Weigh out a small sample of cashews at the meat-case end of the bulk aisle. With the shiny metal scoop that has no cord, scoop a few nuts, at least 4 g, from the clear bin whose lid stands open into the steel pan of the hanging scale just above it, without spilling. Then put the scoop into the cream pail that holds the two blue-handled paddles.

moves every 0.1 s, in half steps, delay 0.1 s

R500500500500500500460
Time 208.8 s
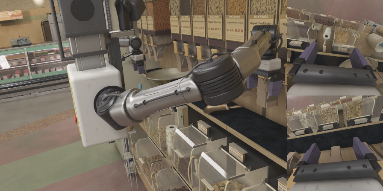C519 R599583464500600500467500594094e546551403 L485601655501600500467500594094e404547644

R488500497500500500460 L493490490500504500500
R472500490500500500460 L482476476500508500500
R451500482 L468458460500512500500
R436500477500500500463 L460444445500516500500
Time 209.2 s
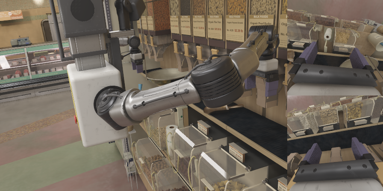C519 R595583463500600500467500594083e545552401 L483598652501600500471500596094e402546643

R426500475 L455438439500520500500
R424500474e462512452 L454438437499520502500
R424500474e461512455 L454436437499520502500
R426500475 L454436437500520500500
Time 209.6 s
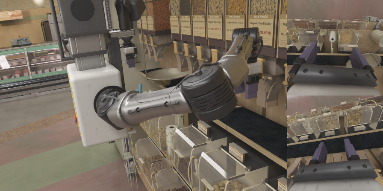C519 R580583458501600500467500594050e538555391 L473585639501600500484500599094e393541635

R434500477 L454438437498520499500
R445498480 L454436437498520501500
R464500488 L454436437499520502500
L454434437499520502500
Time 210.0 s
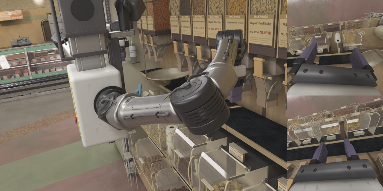C519 R567583453501600500467500594050e531558384 L464572626501600500499500600094e384539627

L454434437500518500500
L456436437498520499500
L458444442498518501500
R500500500 L466454453499514502500
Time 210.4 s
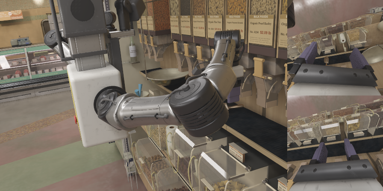C519 R566583453500600500467500594050e530559383 L454558613501600500513500599094e377537619

L478468469499510502500
hold
L499496498
hold
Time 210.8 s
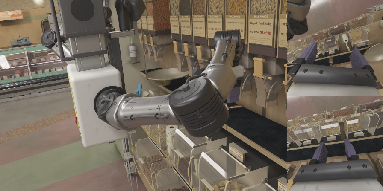C519 R566583453500600500467500594050e530559383 L450553608500600500518500598094e374536616

hold
B500500506
B500500521
R500500500 B500500539
B500500553
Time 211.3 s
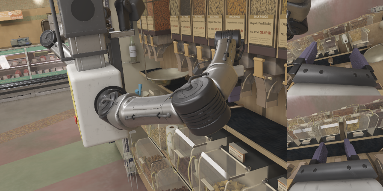C519 R567583456500600500465500594050e533559385 L447553608500600499516501599094e372536614

B500500558
B500500552
B500500538
B500500518
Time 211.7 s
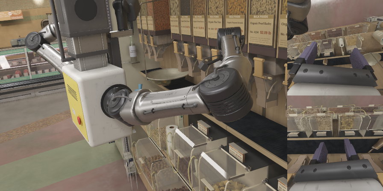C519 R574583475500600500451500587050e551559400 L431553607500600500500500600094e356536601

hold
hold
hold
hold
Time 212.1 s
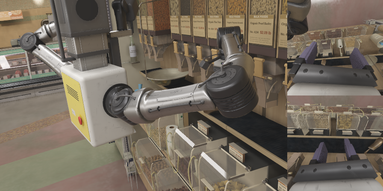C519 R574583479500600500448500585050e554559403 L428553606500600499497501600094e353536598

R507510510501486496500
R514522523500472492500
R519528528501466490500
R519530528501464490500
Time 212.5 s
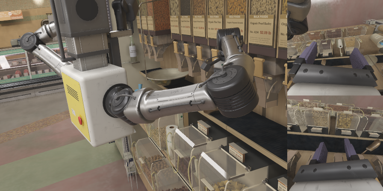C519 R576585482503600501440501580050e555559404 L428553606500600500497500600094e353536598

R518528530501462488500
R518528532501462488500
R516528530501464488500
R516528530499464489500
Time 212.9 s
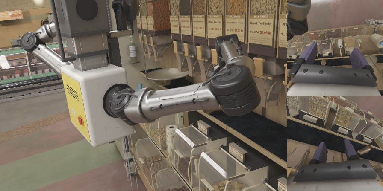C519 R580591488511599503421507561050e558560408 L428553606500600500497500600094e353536598

R515528529499464489500e510498515
R514528531499464487500e509498513
R513526529499464487500e509500513
R512526530499462489500
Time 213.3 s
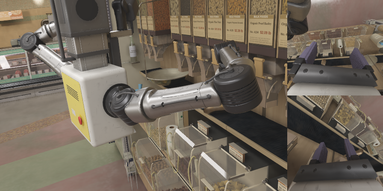C519 R583597494518598506409514538050e561560411 L428553606500600500497500600094e353536598

R510526530499462489500
R510528530499464489500
R508528529499464487500
R508526531499464487500
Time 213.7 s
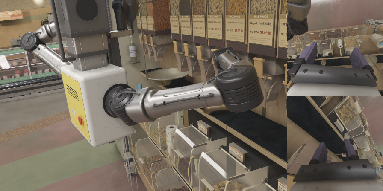C519 R585603501523597511403522512050e563561415 L428553606500600500497500600094e353536598

R506526531499464487500
R506526531499464487500
R504526528499464487500
R504524530499464487500e508502515
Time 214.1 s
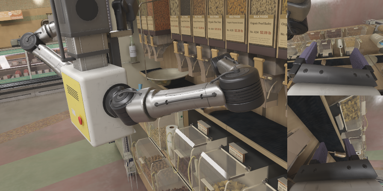C519 R587609507528594517406531486050e565563418 L428553606500600500497500600094e353536598

R504524530498464487500e508500515
R502524530498464487500e509504519
R499526531498464487500e510508515
R499526531500464485500e508506515
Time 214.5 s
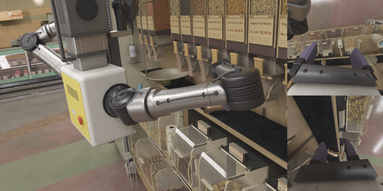C519 R588614513532592524416539461050e567564421 L428553606500600500497500600094e353536598

R499524531500464485500e508508515
R498524529498464485500
R498522530498466485500
R497522532498466485500
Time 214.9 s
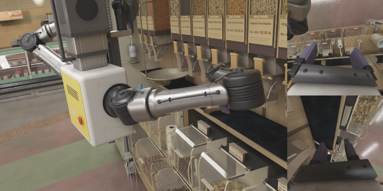C519 R587619520534589532434546441050e569566425 L428553606500600500497500600094e353536598

R495522532501466484500
R494522529501466484500
R492522529499466483500
R493520531499466483500
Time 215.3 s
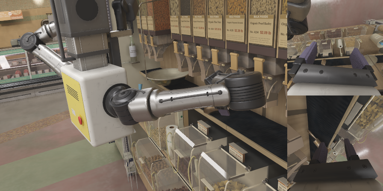C519 R586624527535585540457552427050e571568428 L428553606500600500497500600094e353536598

R493520531501466482500
R492520529501466482500
R490518528500466479500e506506514
R489518530500468479500e507504519
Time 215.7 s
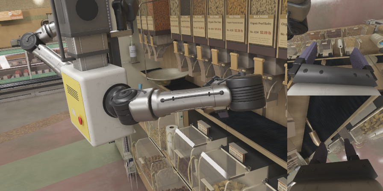C519 R585628533535580548484556419050e573571432 L428553606500600500497500600094e353536598

R487516530502468480500e507508521
R487516530502468480500e506508514
R486516527502468478500
R486516527502468478500
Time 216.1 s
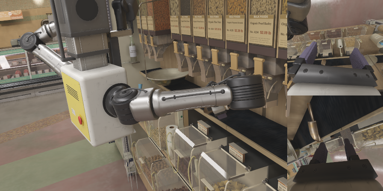C519 R582632539534574557512557419050e574572436 L428553606500600500497500600094e353536598

R484514527500470477500
R484512527501470475500
R482512526503470476500
R482512526503472476500
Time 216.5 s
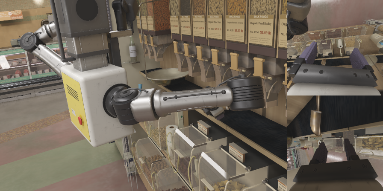C519 R579635545533568565540553425050e576575439 L428553606500600500497500600094e353536598

R483510524503472474500
R483508524504472472500
R481508524504474472500
R481508524504474472500
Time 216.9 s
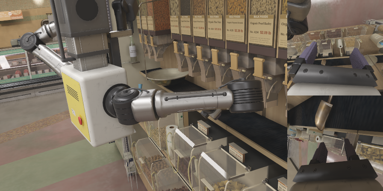C519 R575637550531561573564544437050e577579442 L428553606500600500497500600094e353536598

R479506521504474472500
R480506519504476472500
R480504519506478471500
R479504517507478469500
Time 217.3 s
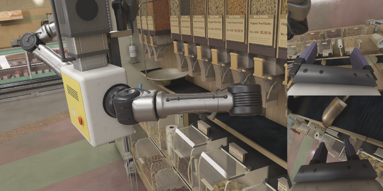C519 R571639555528552580582530452050e577583445 L428553606500600500497500600094e353536598

R479502515505480468500
R480502517505480468500
R489508532504482470500
R501516546503486474500
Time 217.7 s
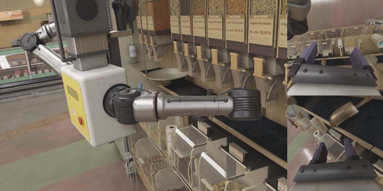C519 R567639559526543587593512466050e578587447 L428553606500600500497500600094e353536598

R515522563502492484500
R527524566502496494500
R530524563
R525520551
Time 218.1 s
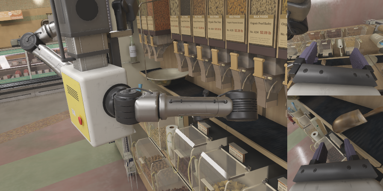C519 R569643571525538589596500473050e578593458 L428553606500600500497500600094e353536598

R515512529
hold
hold
hold
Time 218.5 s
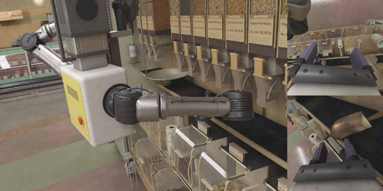C519 R573646578525538589596500473050e578595464 L428553606500600500497500600094e353536598

R500502508
R499504516
R499506527501500498500
R499508533501502498500
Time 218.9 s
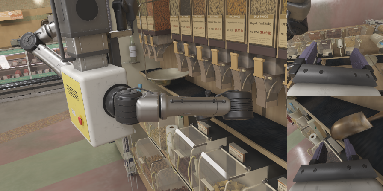C519 R573647579525538589596500473050e578595466 L428553606500600500497500600094e353536598

R495506538500504500500
R494502542500506500500
R496500545500508500500e493494554
R498500545500510500500e491496554
